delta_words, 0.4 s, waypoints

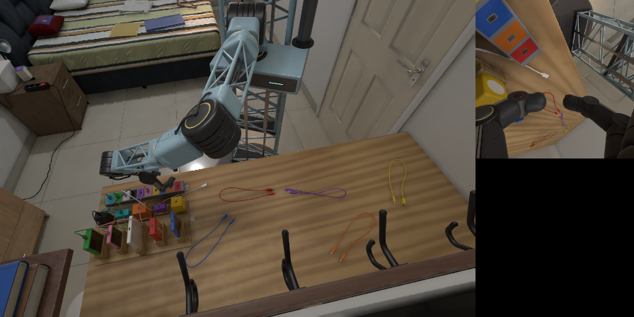R -323 869 544, 55 78 31, 29 -53 80, 22, tips 0 -24 158, 30 125 157, 0 22 160, -30 125 157. Camera 1016, -3 81 58, 100 4 0

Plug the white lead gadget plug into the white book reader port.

R right 53 down 23 away 7 tipnear 15 ccw 23 tipleft 2t500500500i500500500m500500500r500499500
